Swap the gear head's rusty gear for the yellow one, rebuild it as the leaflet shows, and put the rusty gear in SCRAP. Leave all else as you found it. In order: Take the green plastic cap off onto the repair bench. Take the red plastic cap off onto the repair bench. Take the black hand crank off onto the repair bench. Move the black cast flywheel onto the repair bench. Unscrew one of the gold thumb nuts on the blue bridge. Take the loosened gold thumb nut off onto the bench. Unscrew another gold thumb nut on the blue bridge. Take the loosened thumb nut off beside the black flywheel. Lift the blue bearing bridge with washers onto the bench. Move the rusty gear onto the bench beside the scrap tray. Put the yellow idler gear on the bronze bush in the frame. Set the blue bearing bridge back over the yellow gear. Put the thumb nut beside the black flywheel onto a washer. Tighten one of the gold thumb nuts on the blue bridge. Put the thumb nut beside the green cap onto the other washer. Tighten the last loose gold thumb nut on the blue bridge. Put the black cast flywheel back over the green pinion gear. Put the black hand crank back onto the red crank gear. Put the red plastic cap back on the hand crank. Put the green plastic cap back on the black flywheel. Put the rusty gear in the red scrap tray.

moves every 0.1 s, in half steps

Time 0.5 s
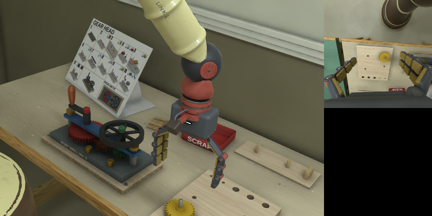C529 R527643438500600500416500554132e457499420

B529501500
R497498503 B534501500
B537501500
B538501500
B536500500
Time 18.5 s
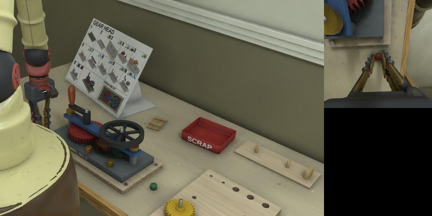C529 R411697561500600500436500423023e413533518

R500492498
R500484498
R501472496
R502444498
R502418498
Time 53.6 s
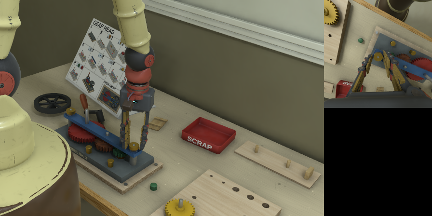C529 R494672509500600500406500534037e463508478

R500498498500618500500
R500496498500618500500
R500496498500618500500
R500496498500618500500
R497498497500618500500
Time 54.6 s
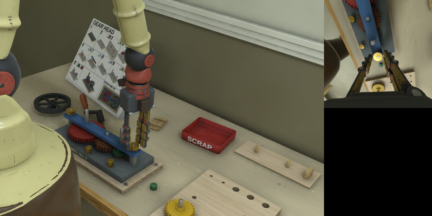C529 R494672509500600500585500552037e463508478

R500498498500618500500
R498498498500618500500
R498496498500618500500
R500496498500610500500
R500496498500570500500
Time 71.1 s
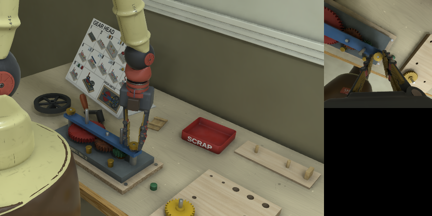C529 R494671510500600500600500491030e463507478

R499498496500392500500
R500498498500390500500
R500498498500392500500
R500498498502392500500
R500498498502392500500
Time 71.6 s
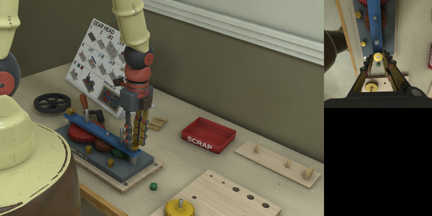C529 R494671510500600500559500581029e463507478

R500498498500392500500
R500498498500392500500
R500498498500392500500
R500498498500390500500
R500498498500390502500
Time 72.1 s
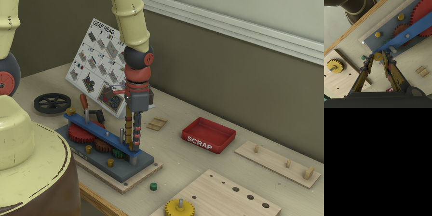C529 R494671509501600500461500592029e463507478

R500498498500392502500
R500498498500392500500
R500496498502392500500
R500496498500392500500
R500496498500390500500
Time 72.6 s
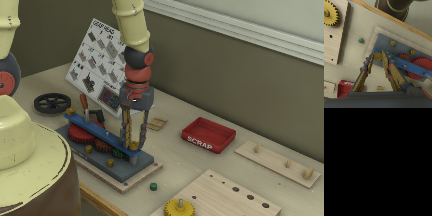C529 R494671509501600500401501515029e463507477

R500496498500390500500
R498496498500392500500
R498496498500392500500
R498496498500392502490
R500496498500392500500
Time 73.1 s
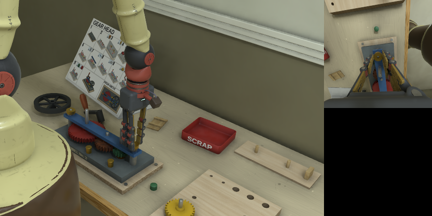C529 R494670510500600500436500423029e463507477

R500498498500392500500
R498498498500390500500
R500496498500390500500
R500496498500392500500
R500496498500400500500
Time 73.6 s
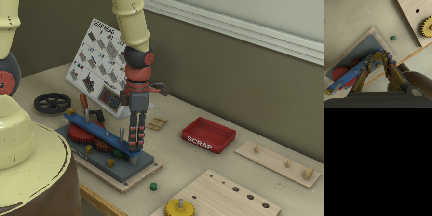C529 R494670510501600500533500406029e463507477

R499494496500438500500
R499490496500478502500
hold
R500496498500500500500
hold
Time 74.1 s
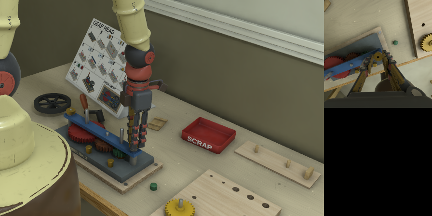C529 R494670510500600500550500413029e462507477

hold
hold
R500484498
R500472498500502500500
R507464496502512500500
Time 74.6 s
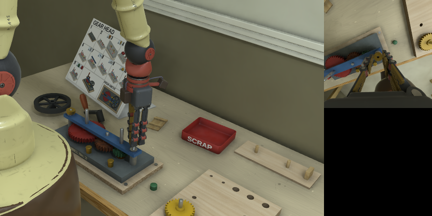C529 R494666509500600500548500412029e461505476

R518470496500524500500
R538494496500538500500
R554524494500550500500
R564542492500560500500
R566550491500564498500
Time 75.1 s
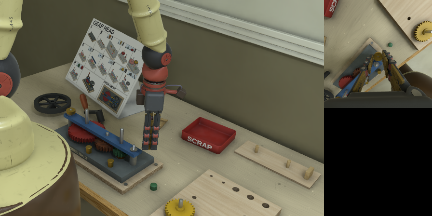C529 R507670509499600500506500400029e468508476

R561552490500566498500
R557554491500566498500
R548554493500560498500
R536554494500554498500
R524550497501548496500
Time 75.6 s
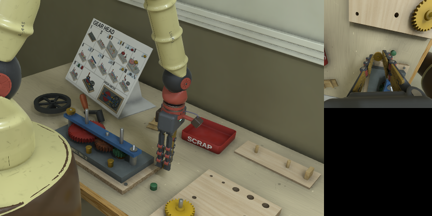C529 R521686507499600500451499413029e483523480

R512544497501540496500
R503534497500526498500
R500528498500516500500
R498520500
R498512498
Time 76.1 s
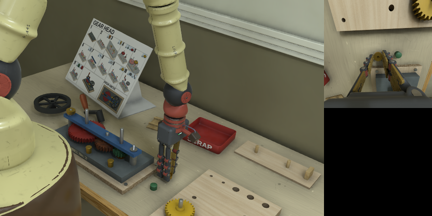C529 R522695507500600500436500423029e488531482

hold
R498500498
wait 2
R498498498500500500516
hold
R498496498
hold
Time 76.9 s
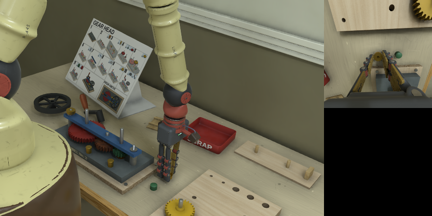C529 R522695507500600500436500423029e488531482

R498494498
R498492498
R498484498
R498472500
R496446501500506500500
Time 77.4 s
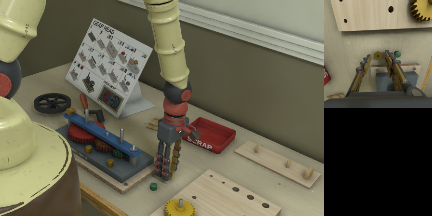C529 R522693507500600500436500423045e487528481

R492420502500512500500
R485402507500516500500
R474398514500518500500
R460402523498518500500
R450410532498518500500
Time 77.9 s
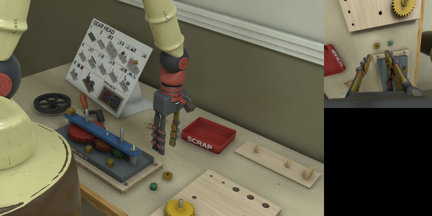C529 R517668510501600500425501433045e473511476

R437424539500518502500
R426438543500516502500
R416452547498518502500
R411464551498518502500
R409478553500518502500
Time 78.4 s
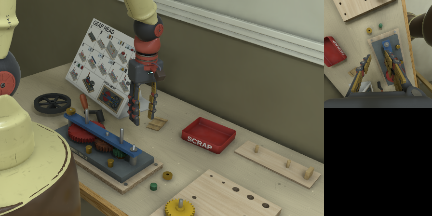C529 R497653522501600500415501447045e456500475

R407488554500518502500
R407496552500518502500
R407500552500518502500
R407504552500518502500
R407506554502516502500
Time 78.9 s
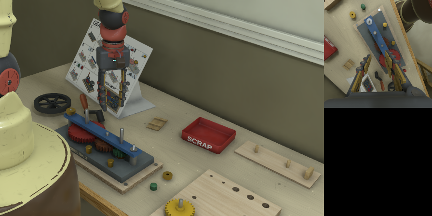C529 R472653537502600499407501462045e444500482

R407506554503516503500
R407506552501518504500
R409506549500518502500
R411510551502518502500
R420522545502516502500
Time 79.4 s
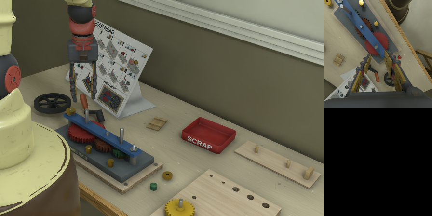C529 R447655551502600500402501478045e433503490

R434534535501514504500
R458546522501512504500
R480552511502510502500
R492548500502506502500
R497536497
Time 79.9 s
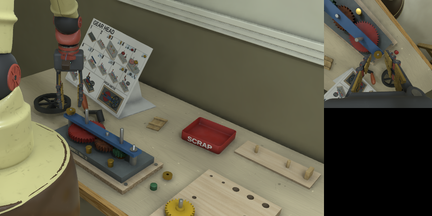C529 R437668557501600499401501488045e429511501

R499524496
R499514496500506500500
R500504498502538500500
R500498498502572500500
R501496496500588500500
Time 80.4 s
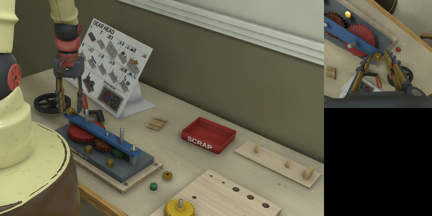C529 R437672557500600500401500516045e429514503

R502496498500590500500
R502496498500590500500
R500496498500590500500
R500496498500590500500
R500498498500590500500
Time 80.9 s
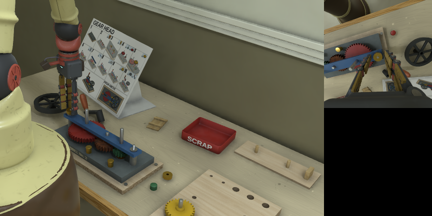C529 R437672557500600500448500585045e429514503

R501498496502590500500
R501496496502582500500
R501496496500552500500
R500496498
hold
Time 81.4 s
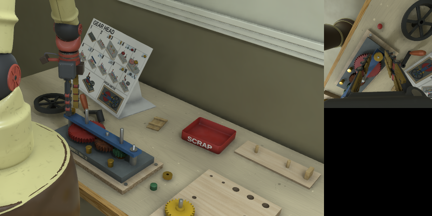C529 R437672557500600500502500600045e429514503

hold
R501496496500500500477
hold
hold
hold
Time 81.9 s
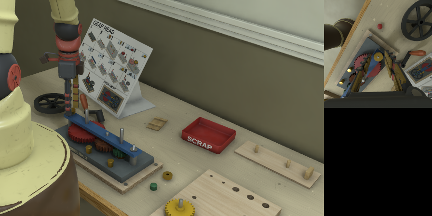C529 R437672557500600500502500600045e429514503

hold
hold
hold
hold
hold
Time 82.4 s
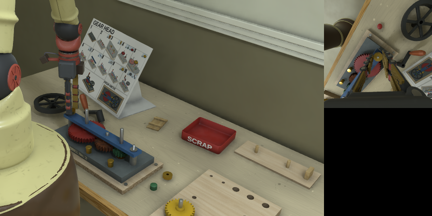C529 R437672558500600500502500600030e429514503

hold
R499498496500492500490
R499498496500456500500
R501498496500416500500
R501498496500396502500
